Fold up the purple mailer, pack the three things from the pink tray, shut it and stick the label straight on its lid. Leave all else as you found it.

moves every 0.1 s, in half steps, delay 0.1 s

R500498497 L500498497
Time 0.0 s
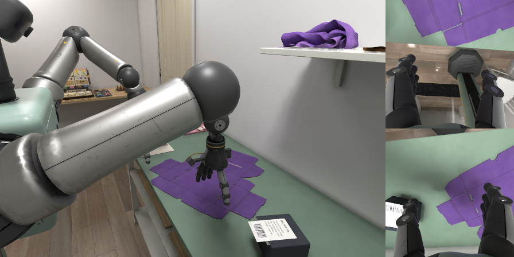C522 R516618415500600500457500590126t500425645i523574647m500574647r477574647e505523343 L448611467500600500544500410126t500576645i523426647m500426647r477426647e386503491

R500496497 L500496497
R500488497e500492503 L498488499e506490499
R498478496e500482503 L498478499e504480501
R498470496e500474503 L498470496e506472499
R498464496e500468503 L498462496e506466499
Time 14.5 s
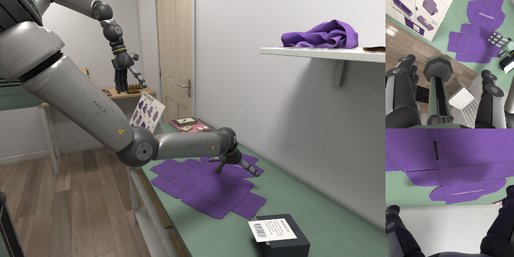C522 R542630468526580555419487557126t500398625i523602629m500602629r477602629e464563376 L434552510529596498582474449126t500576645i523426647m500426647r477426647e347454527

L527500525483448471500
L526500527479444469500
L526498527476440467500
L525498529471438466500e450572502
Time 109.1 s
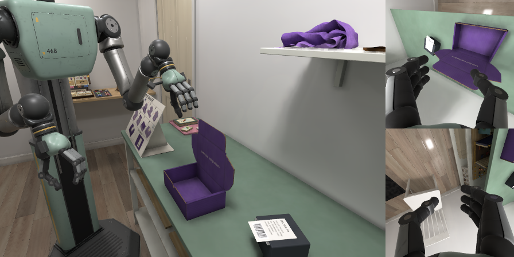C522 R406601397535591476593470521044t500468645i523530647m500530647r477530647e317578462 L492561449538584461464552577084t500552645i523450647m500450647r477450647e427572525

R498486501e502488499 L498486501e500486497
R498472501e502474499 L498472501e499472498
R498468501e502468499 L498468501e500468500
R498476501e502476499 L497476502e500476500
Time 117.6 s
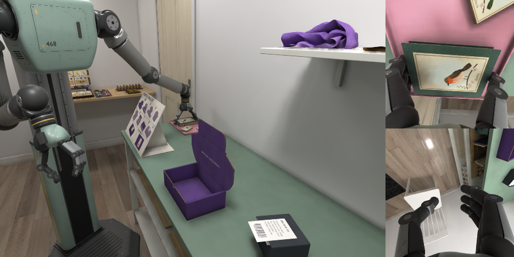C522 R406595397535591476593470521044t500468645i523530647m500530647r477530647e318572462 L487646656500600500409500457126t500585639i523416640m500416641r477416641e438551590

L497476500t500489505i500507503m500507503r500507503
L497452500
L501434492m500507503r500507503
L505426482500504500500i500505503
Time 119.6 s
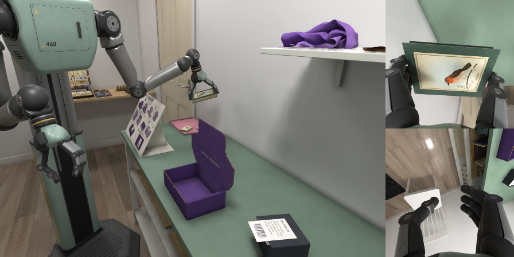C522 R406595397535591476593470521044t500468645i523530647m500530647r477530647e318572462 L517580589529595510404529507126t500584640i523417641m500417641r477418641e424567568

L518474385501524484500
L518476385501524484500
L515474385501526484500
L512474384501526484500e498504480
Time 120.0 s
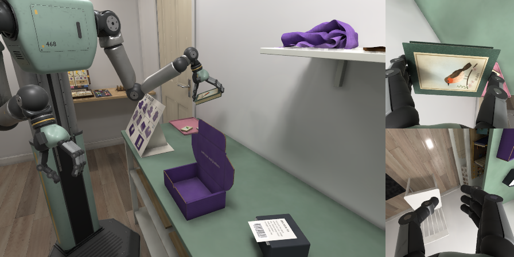C522 R406595397535591476593470521044t500468645i523530647m500530647r477530647e318572462 L522575564541591505411539525126t500584640i523417641m500418641r477418641e422569561

L506474386501524484500
L500472388500524486500
L492468386498524490500
L484466387496524491500
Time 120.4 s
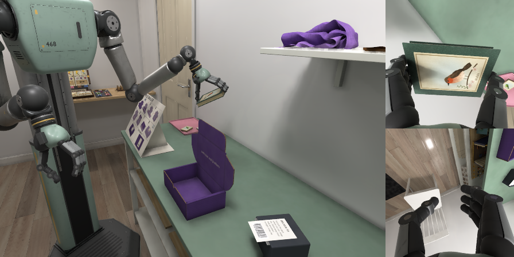C522 R406595397535591476593470521044t500468645i523530647m500530647r477530647e318572462 L524569538551586498422548541126t500584640i523417641m500418641r477418641e422570557

L480464387496526491500
L478464388496526491500
L478464388497524492500
L477468390497524492500
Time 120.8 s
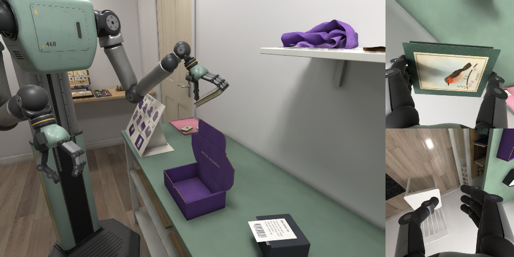C522 R406595397535591476593470521044t500468645i523530647m500530647r477530647e318572462 L520563516555582487433553552126t500584640i523417641m500418641r477418641e423570552

L473474392497524495500i500504502
L468480391498524497500
L461490391497524500500
L457500393500524503500
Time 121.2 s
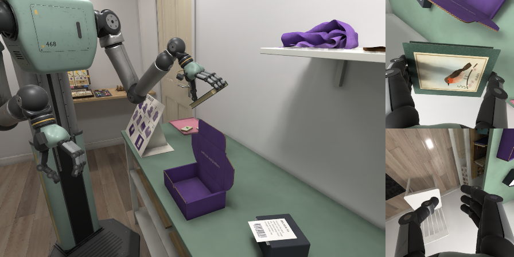C522 R406595397535591476593470521044t500468645i523530647m500530647r477530647e318572462 L515557491555580476445556562126t500584640i523417641m500418641r477418641e427569545

L452504392501524504500
L450508393501524504500
L450508393501524504500
L450508393501524504500
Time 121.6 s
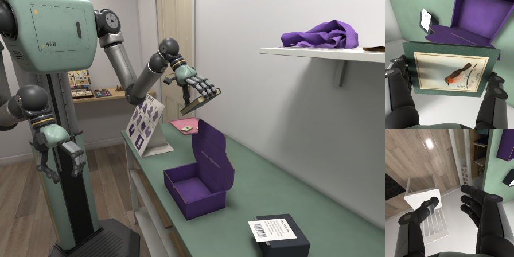C522 R406595397535591476593470521044t500468645i523530647m500530647r477530647e317572462 L504559464547582467457554573126t500584640i523417641m500418641r477418641e428568536

L451508395502524506500
L453508401502522506500
L469504438500514503500
hold
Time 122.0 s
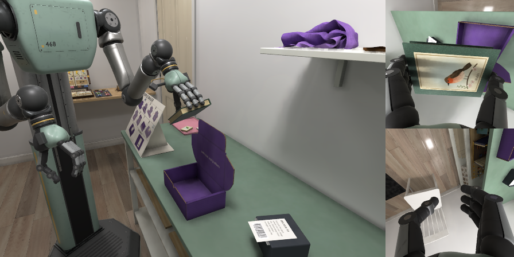C522 R406595397535591476593470521044t500468645i523530647m500530647r477530647e317572462 L494561442538584461468551580126t500584640i523417641m500418641r477418641e427566524

L498498504
hold
hold
hold
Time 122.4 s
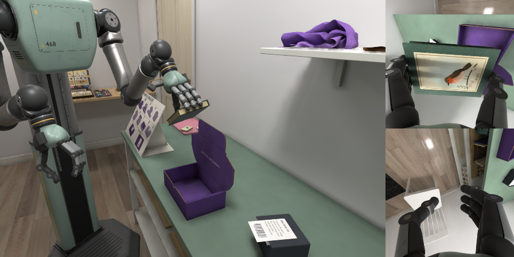C522 R406595397535591476593470521044t500468645i523530647m500530647r477530647e317572462 L493561441538584460469552580126t500584640i523417641m500418641r477418641e426566522

L500550500510500510500
L502602499520500518500
L502622499522500521500
L504618499522500521500
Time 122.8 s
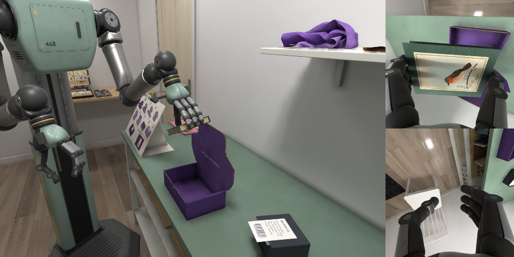C522 R406595397535591476593470521044t500468645i523530647m500530647r477530647e318572462 L494576441530590469465541584126t500584640i523417641m500418641r477418641e425566521

L506618501522500521500
L509616503522500521500
L512616504522500521500
L516614506521500520500
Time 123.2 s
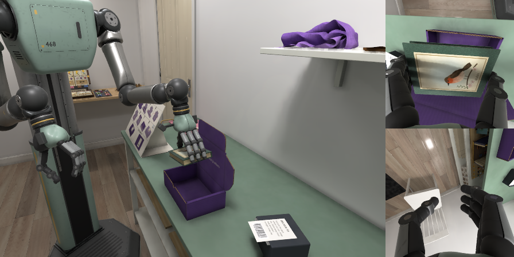C522 R406595397535591476593470521044t500468645i523530647m500530647r477530647e317572462 L495600441516597483460522589126t500584640i523417641m500418641r477418641e426564516

L515610507519500516500i500503501r500507503
L512604506514500512500
L508592504508500509500
L503580505
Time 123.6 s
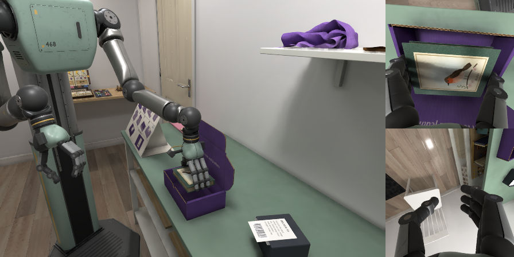C522 R406595397535591476593470521044t500468645i523530647m500530647r477530647e317572462 L499628442502600498458502591126t500584640i523417641m500418641r477418641e433557508

L500566503501500502500
L500556503
L500542500
L497532502
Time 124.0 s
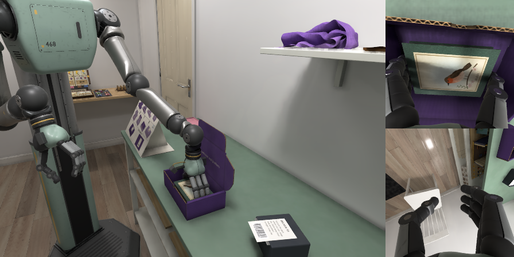C522 R406595397535591476593470521044t500468645i523530647m500530647r477530647e317572462 L500643443500600500458500591126t500584640i523417641m500417641r477418641e440549502

L497516502
hold
hold
hold
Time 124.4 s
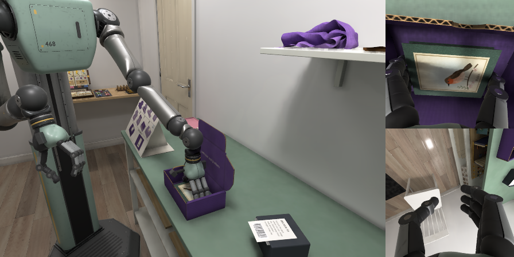C522 R406595397535591476593470521044t500468645i523530647m500530647r477530647e317572462 L500645442501600500458501591126t500585639i523417641m500418641r477418641e443545499

L500498503
hold
hold
hold
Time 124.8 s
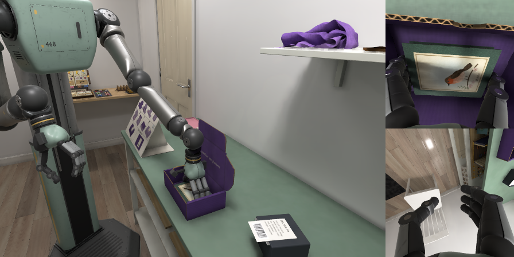C522 R406595397535591476593470521044t500468645i523530647m500530647r477530647e318572462 L500645442500600500458500591126t500585639i523417641m500418641r477418641e443545499

L497496502
hold
hold
hold
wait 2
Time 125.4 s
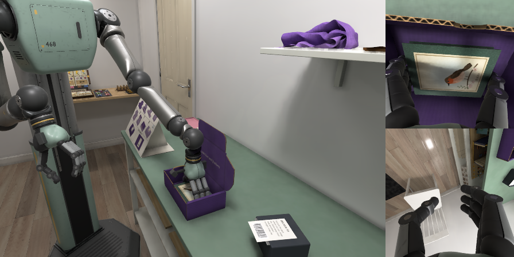C522 R406595397535591476593470521044t500468645i523530647m500530647r477530647e317572462 L500645442500600500458500591126t500585639i523417641m500418641r477418641e442546500

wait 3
Lt500493504i500502501m500503502r500504502
Lt500499500i500501500m500501500r500501500
Lt500501500i500499500m500500499r500499500
Lt500501499i500499499m500499499r500499499
Li500499499
Lt500501499i500498499m500498499r500499499
Lt500503498i500497498m500497498r500497498
Lt500503498
Li500498498
Li500498499m500498499r500498499
L498486504i500498499m500498499r500498499
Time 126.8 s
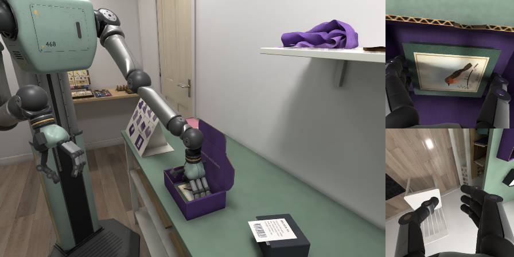C522 R406595397535591476593470521044t500468645i523530647m500530647r477530647e317572462 L500645442500600500458500591126t500589636i523413638m500413638r477414639e442545500

L496458505r500498499
L495436506499500498500t500501499r500498499
L493420505498500497500
L492404503495500493500
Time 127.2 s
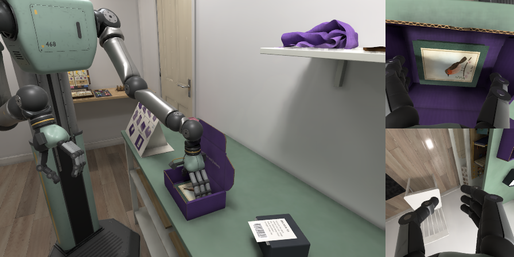C522 R406595397535591476593470521044t500468645i523530647m500530647r477530647e317572462 L499635442501600499458501591126t500590636i523412637m500412638r477412638e437552504

L488392501492500491500
L483388497486500488500
L483388497484500484500
L482388498480500482500
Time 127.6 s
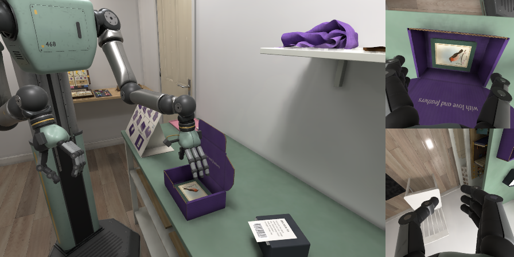C522 R406595397535591476593470521044t500468645i523530647m500530647r477530647e318572462 L497612442509599491459512590126t500590635i523412637m500412638r477411637e430560512

L484390499479500480500
L490390500479500480500
L494390502479500480500
L495388503480500482500e509504516
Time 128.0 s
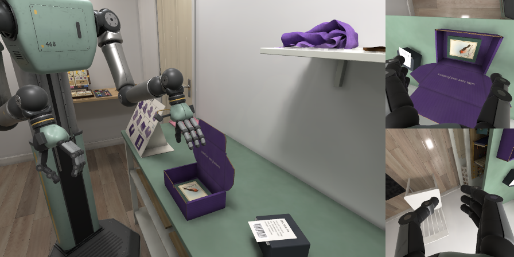C522 R406595397535591476593470521044t500468645i523530647m500530647r477530647e318572462 L494587441524594475462533587126t500590635i523411637m500412638r477411637e425565519

L495390503480500482500e515500514
L498390504479500480500e514498510
L496416505485500486500e509496503
L498460504e504498499
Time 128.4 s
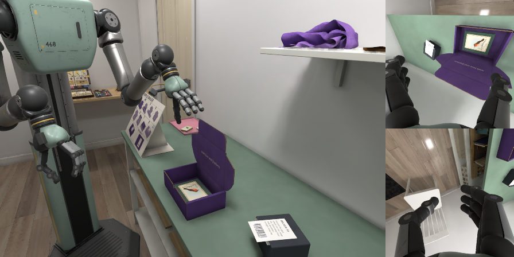C522 R406595397535591476593470521044t500468645i523530647m500530647r477530647e318572462 L494564441536585461468550580126t500590635i523411637m500412638r477411637e427566522

L498490501499500498500
hold
hold
hold
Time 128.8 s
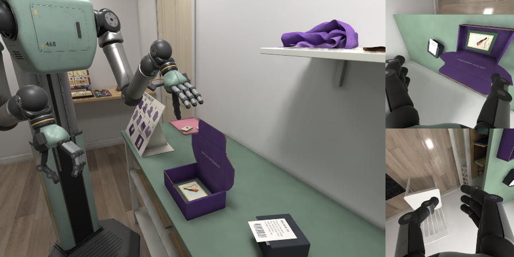C522 R406595397535591476593470521044t500468645i523530647m500530647r477530647e318572462 L493561441537584460469552580126t500590635i523411637m500412638r477411637e427565522

hold
L500500503
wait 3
L522490546503498493500t500498502i500504503m500503503r500504503
L547480589506496488500t500495504i500507505m500507505r500508505
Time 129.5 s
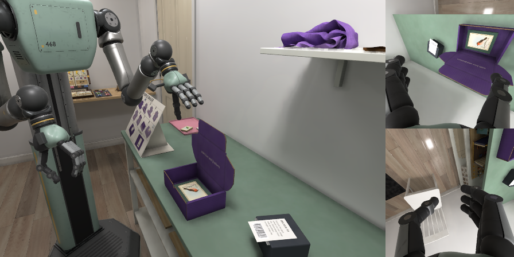C522 R406595397535591476593470521044t500468645i523530647m500530647r477530647e318572462 L494561441537584460469552580126t500590635i523411637m500412638r477411637e427565522

L555478608508494487500t500491506i500510506m500510506r500511506
L554480606508494487500t500489507i500511507m500511507r500511507
L556480605508496487500t500488507i500512505m500511505r500510505
L554482602508496487500t500489505i500511503m500511503r500510503
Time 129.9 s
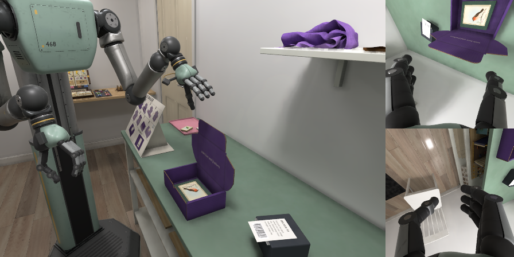C522 R406595397535591476593470521044t500468645i523530647m500530647r477530647e318572462 L507557465547582467471550581126t500582641i523422645m500422645r477423645e429567532

L548490601510496490500t500490503i500504501m500505501r500504501
L546498602511496495500t500493501i500503500m500503500r500504500
L544510606513494501500t500502499i500502500m500501500r500502500
L540522606516494506500t500493504i500509502m500508502r500509502
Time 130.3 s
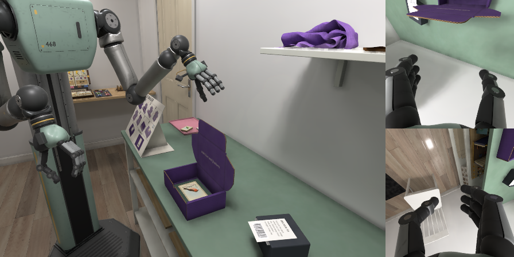C522 R406595397535591476593470521044t500468645i523530647m500530647r477530647e318572462 L519556488552581474471546584123t500571645i523431647m500431647r477431647e428568536

L537528606517496507500t500499500i500501500m500501500r500501500
L535532607517496510500t500494501i500501500m500501500r500502500
L533534606517496510500t500489502i500504501m500504501r500504501
L533534606515496511500t500501498i500498499m500498499r500498499
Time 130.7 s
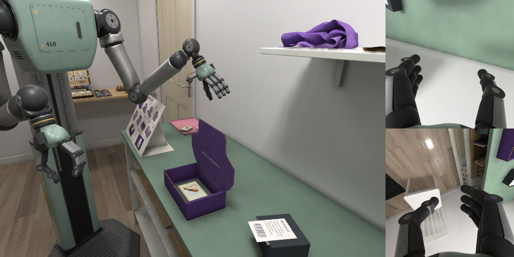C522 R406595397535591476593470521044t500468645i523530647m500530647r477530647e318572462 L527563512547587486466533588116t500568647i523434647m500434647r477435647e430568540

L528536607515496514500i500497499
L524536608513498515500m500497499r500496499
L518538607508498519500t500503499
L514540607507498520500
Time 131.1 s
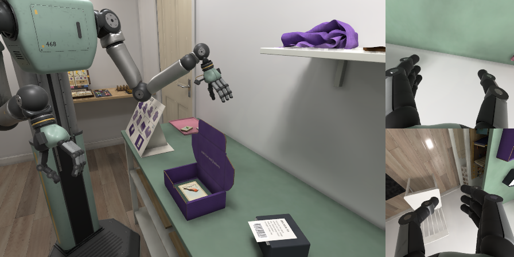C522 R406595397535591476593470521044t500468645i523530647m500530647r477530647e318572462 L534572536537593495461520590119t500569645i523433647m500432647r477433647e435566544

L511542610506498523500
L511542610506498523500
L508542609506500523500
L505540609503500522500
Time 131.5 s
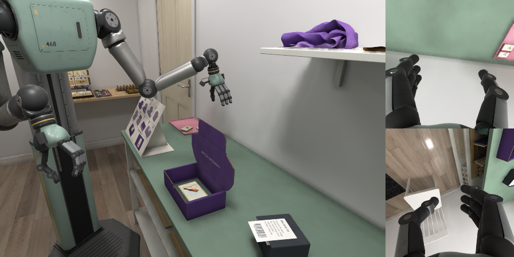C522 R406595397535591476593470521044t500468645i523530647m500530647r477530647e318572462 L536580557523597499458511590120t500570645i523432647m500432647r477432647e441562550

L494540604503498518500
L484542599503498515500
L468544598502500513500
L455544597500500510500
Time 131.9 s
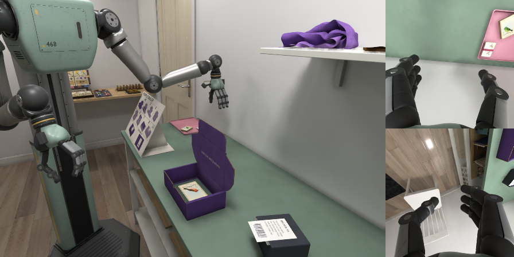C522 R406595397535591476593470521044t500468645i523530647m500530647r477530647e318572462 L535592583506600500457502590120t500570645i523432647m500432647r477432647e446558559

L449546594499500508500
L446546591497500507500
L446548594497498507500
L447550593499500506500
